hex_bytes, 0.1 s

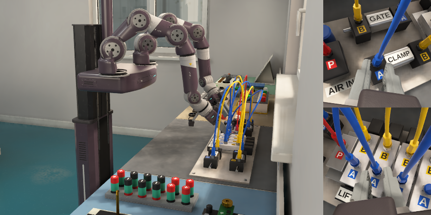R 287 474 1545, 68 72 14, 20 1 -98, 21. L 352 472 1823, 47 71 -53, -75 0 -67, 21. Base. Camera 559, 0 23 97, 100 0 0

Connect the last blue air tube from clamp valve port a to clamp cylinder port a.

7B68066F7800800800C597BE7FA6EF800800800C59800800800
